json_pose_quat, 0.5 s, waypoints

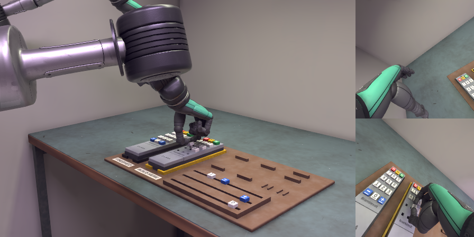R 643 -131 46, 0 0 -100, 100 -4 0, 3, tips 18 33 107, 18 57 109, 7 44 65, -10 41 58, -22 41 52. L 701 126 280, 0 0 -100, -100 0 0, 96, tips 15 12 123, 21 -106 124, 4 -106 125, -13 -107 122, -28 -104 102. Base. Camera -55 -800 378, 67 69 -26, 71 -70 -1
{"right": {"position": [0.643, -0.131, 0.046], "rotation": [0.002, -0.720, -0.694, -0.001], "gripper": 0.003, "thumb": [0.018, 0.033, 0.107], "index": [0.018, 0.057, 0.109], "middle": [0.007, 0.044, 0.065], "ring": [-0.010, 0.041, 0.058], "little": [-0.022, 0.041, 0.052]}, "left": {"position": [0.701, 0.126, 0.280], "rotation": [0.000, 0.707, -0.707, -0.001], "gripper": 0.096, "thumb": [0.015, 0.012, 0.123], "index": [0.021, -0.106, 0.124], "middle": [0.004, -0.106, 0.125], "ring": [-0.013, -0.107, 0.122], "little": [-0.028, -0.104, 0.102]}, "base": [0.000, 0.000, 0.000]}

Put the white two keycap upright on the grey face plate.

{"right": {"position": [0.643, -0.133, 0.042], "rotation": [0.001, -0.720, -0.694, -0.002], "gripper": 0.000, "thumb": [0.018, 0.037, 0.105], "index": [0.019, 0.052, 0.105], "middle": [0.007, 0.044, 0.066], "ring": [-0.010, 0.042, 0.058], "little": [-0.021, 0.040, 0.052]}}
